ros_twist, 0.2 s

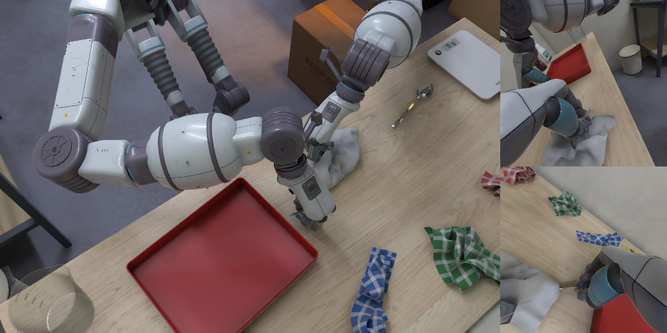R 807 -130 883, -17 -1 -98, 98 5 -17, 0, tips 21 47 153, 31 64 154, 7 60 150. L 686 2 872, 0 -1 -100, -28 96 -1, 0, tips 19 -50 154, 30 -62 155, 5 -63 154. Base. Camera 1069 -467 1790, -41 29 -87, 58 82 0

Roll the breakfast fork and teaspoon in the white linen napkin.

right_twist: {linear: {x: 0.000, y: 0.000, z: 0.000}, angular: {x: 0.00, y: 0.00, z: 0.00}}
right_gripper: {position: 0.000}
right_thumb: {thumb_x: 0.000, thumb_y: 0.000, thumb_z: 0.000}
right_index: {index_x: 0.000, index_y: 0.000, index_z: 0.000}
right_middle: {middle_x: 0.000, middle_y: 0.000, middle_z: 0.000}
left_twist: {linear: {x: -0.003, y: 0.004, z: -0.001}, angular: {x: -0.01, y: 0.00, z: -0.14}}
left_gripper: {position: 0.000}
left_thumb: {thumb_x: 0.000, thumb_y: 0.000, thumb_z: 0.000}
left_index: {index_x: 0.000, index_y: 0.000, index_z: 0.000}
left_middle: {middle_x: 0.000, middle_y: 0.000, middle_z: 0.000}
cmd_vel: {linear: {x: 0.000, y: 0.000}, angular: {z: 0.00}}
